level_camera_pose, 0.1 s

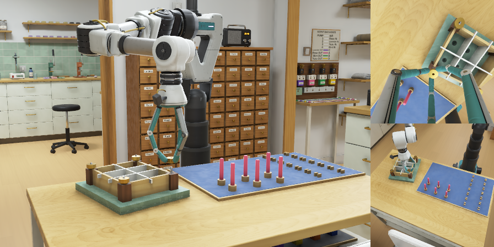R -37 275 1118, 1 100 0, -59 0 80, 21, tips 0 -14 197, 16 8 199, -17 7 198. Base. Camera 1145, 0 16 99, 100 0 0
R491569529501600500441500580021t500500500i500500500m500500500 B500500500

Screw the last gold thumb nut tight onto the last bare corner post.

R491570530500600500441500581006t500505498i483495495m517495495
